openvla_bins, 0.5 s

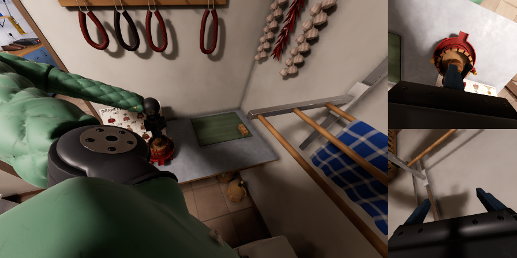R 620 211 -229, 64 39 66, -1 -86 51, 110. L -209 38 771, 0 70 72, -94 24 -23, 0. Base. Head 46 46. Camera 1620, 0 -70 -72

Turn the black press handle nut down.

127 128 127 128 128 128 255 79 124 133 128 88 86 0 128 128 128 128 128
